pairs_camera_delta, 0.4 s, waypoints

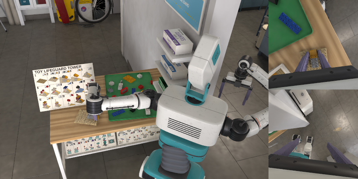R 580 56 1432, -2 77 64, 89 31 -34, 128. L -264 187 1686, -2 77 64, -14 63 -76, 39. Base. Camera 1246, 2 -77 -64

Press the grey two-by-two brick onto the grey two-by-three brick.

R: position x=+0 y=+0 z=+0 | L: position x=+1 y=-18 z=-12 rotation rx=+0.2 ry=+0.0 rz=+0.0 | base forward=+0 left=+0 turn_left=+0.0
